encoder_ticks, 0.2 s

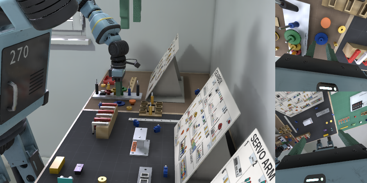R joints 115 14 -69 85 -78 115 -104, 430 -42 478, 0 0 -100, 0 -100 0, 110. L joints 45 97 -78 119 72 -50 37, 224 504 63, -1 1 -100, 14 -99 -1, 35. Torso joints 503. Base. Camera 650 -871 600, -22 91 -35, 97 24 0
3353,2206,1260,3014,1163,3351,866,110,2562,3156,1159,3396,2864,1484,2466,35,503,0,0,2048

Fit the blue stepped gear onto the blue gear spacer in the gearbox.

3353,2206,1260,3015,1163,3351,867,110,2551,3139,1150,3380,2848,1499,2474,35,503,0,0,2048
